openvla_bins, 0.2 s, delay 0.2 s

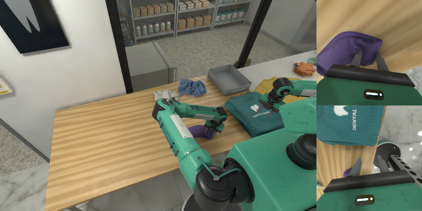R 620 48 972, 2 67 74, 62 57 -54, 48. L 351 186 1124, -5 65 76, 88 38 -27, 44. Base. Camera 990, -2 -67 -74

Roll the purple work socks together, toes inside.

128 128 128 128 128 128 112 127 128 129 128 128 128 90 128 128 128
